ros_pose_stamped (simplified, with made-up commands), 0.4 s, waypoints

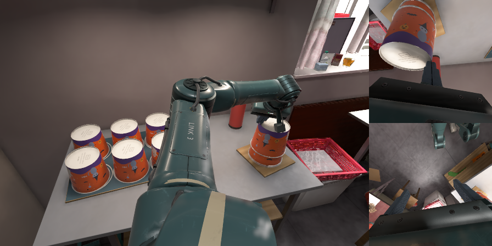R 317 -269 1005, 0 0 -100, 0 100 0, 110. L 669 112 846, 51 12 -85, -8 99 9, 0. Base. Camera 7 215 1259, 79 23 -57, 28 -96 0
right_pose: {position: {x: 0.3174, y: -0.2692, z: 1.0054}, orientation: {x: 0.000, y: -1.000, z: 0.000, w: 0.000}}
right_gripper: {position: 0.1100}
left_pose: {position: {x: 0.6695, y: 0.1116, z: 0.8462}, orientation: {x: -0.027, y: 0.961, z: 0.056, w: 0.268}}
left_gripper: {position: 0.0002}
base: {forward: 0.0000, left: 0.0000, turn_left: 0.000}

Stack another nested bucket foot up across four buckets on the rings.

left_pose: {position: {x: 0.6699, y: 0.1116, z: 0.9278}, orientation: {x: -0.028, y: 0.961, z: 0.055, w: 0.268}}
left_gripper: {position: 0.0031}
base: {forward: -0.0001, left: -0.0001, turn_left: 0.000}
